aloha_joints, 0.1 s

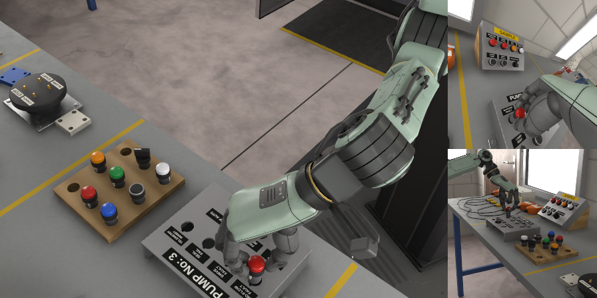R joints -36 13 91 -33 -87 61, 576 234 100, 0 -1 -100, 88 -48 1, 21, tips 20 34 149, 31 75 150, 9 75 150, -14 51 71. Torso joints 755. Camera 772 553 723, -29 -64 -72, -91 41 0
[-0.631, 0.227, 1.591, -0.582, -1.517, 1.070, 0.19, 0.020, 0.034, 0.149, 0.031, 0.075, 0.150, 0.009, 0.075, 0.150, -0.014, 0.051, 0.071, 0.755]

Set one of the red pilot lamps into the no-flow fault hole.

[-0.624, 0.225, 1.586, -0.567, -1.511, 1.086, 0.06, 0.020, 0.041, 0.147, 0.031, 0.072, 0.149, 0.008, 0.072, 0.149, -0.014, 0.051, 0.071, 0.755]
